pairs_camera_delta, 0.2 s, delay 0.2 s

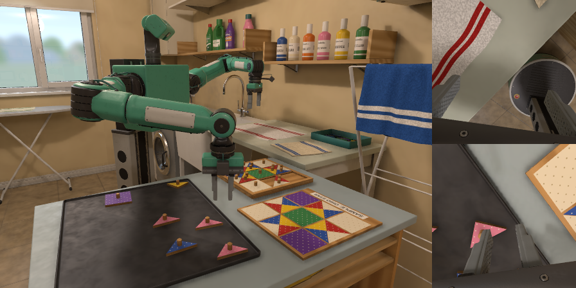R 19 145 820, 1 96 27, 100 0 -1, 31. L 214 -216 1611, 1 96 26, -50 23 -84, 110. Base. Camera 439, -1 -96 -26

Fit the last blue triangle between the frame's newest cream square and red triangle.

R: position x=-77 y=+33 z=-88 rotation rx=-0.3 ry=-20.3 rz=-5.2 | L: position x=+0 y=+0 z=+0 rotation rx=+0.0 ry=+0.0 rz=-0.1 | base forward=+0 left=+0 turn_left=+0.0
